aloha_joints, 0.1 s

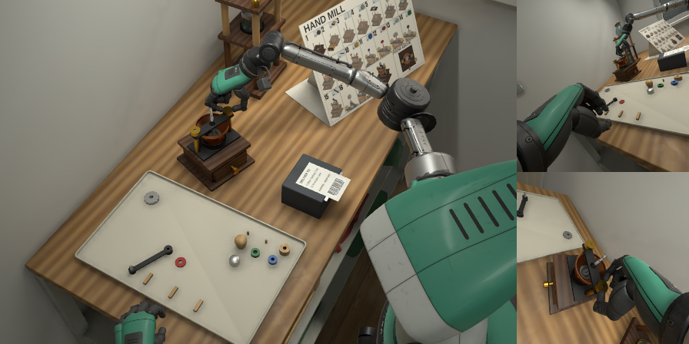R joints 110 75 -82 76 98 -68 -16, 590 -476 1003, 3 1 -100, 96 27 3, 11, tips 17 28 106, 18 64 108, 7 44 72, -10 41 63, -21 39 57. L joints 65 47 -43 94 114 -57 -36, 563 86 969, 1 -55 -83, -41 76 -51, 16, tips 15 -32 124, 21 -62 125, 4 -62 125, -13 -63 122, -28 -65 109. Torso joints 180. Base. Camera 256 473 2004, 16 -61 -78, -97 -25 -1
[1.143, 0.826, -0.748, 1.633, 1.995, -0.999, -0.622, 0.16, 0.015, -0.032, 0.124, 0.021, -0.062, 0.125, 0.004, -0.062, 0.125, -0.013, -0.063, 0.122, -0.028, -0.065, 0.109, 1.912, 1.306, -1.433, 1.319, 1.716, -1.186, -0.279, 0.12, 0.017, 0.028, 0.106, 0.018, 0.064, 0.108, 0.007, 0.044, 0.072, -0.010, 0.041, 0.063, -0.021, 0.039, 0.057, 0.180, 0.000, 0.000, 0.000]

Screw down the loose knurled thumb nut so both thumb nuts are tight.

[1.147, 0.822, -0.750, 1.628, 1.993, -1.000, -0.621, 0.16, 0.015, -0.031, 0.124, 0.021, -0.062, 0.125, 0.004, -0.063, 0.125, -0.013, -0.063, 0.122, -0.028, -0.064, 0.109, 1.905, 1.308, -1.442, 1.333, 1.689, -1.172, -0.231, 0.00, 0.017, 0.031, 0.105, 0.019, 0.056, 0.106, 0.007, 0.044, 0.071, -0.010, 0.041, 0.063, -0.021, 0.039, 0.057, 0.179, 0.000, 0.000, 0.000]
